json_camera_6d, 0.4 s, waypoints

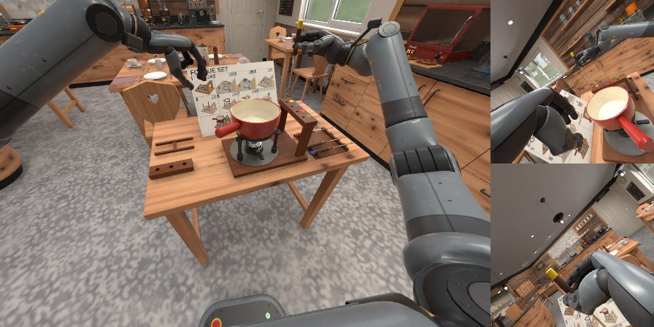R 172 -386 526, -100 9 1, -8 -84 54, 10, tips 16 32 124, 25 59 125, 6 57 125, -14 43 56. L -139 -233 454, 23 49 84, -63 74 -25, 26, tips 17 -25 123, 25 -68 125, 6 -68 124, -13 -40 67. Base. Camera 1285, 0 -70 -71
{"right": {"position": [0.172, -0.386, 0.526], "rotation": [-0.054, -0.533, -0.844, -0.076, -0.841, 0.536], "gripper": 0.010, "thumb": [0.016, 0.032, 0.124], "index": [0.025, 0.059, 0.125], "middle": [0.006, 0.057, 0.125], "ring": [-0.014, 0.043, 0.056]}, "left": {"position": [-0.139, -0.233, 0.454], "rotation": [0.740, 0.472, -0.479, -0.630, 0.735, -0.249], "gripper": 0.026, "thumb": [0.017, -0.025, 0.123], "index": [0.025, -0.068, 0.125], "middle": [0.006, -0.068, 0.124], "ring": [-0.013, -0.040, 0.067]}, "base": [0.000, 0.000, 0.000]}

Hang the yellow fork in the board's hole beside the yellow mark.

{"right": {"position": [0.171, -0.377, 0.523], "rotation": [-0.053, -0.533, -0.844, -0.076, -0.841, 0.536], "gripper": 0.000, "thumb": [0.018, 0.040, 0.122], "index": [0.025, 0.053, 0.123], "middle": [0.006, 0.054, 0.123], "ring": [-0.013, 0.043, 0.056]}, "left": {"position": [-0.138, -0.233, 0.454], "rotation": [0.741, 0.471, -0.479, -0.630, 0.735, -0.251], "gripper": 0.026, "thumb": [0.017, -0.026, 0.123], "index": [0.026, -0.068, 0.125], "middle": [0.006, -0.068, 0.125], "ring": [-0.013, -0.040, 0.067]}, "base": [0.000, 0.000, 0.000]}
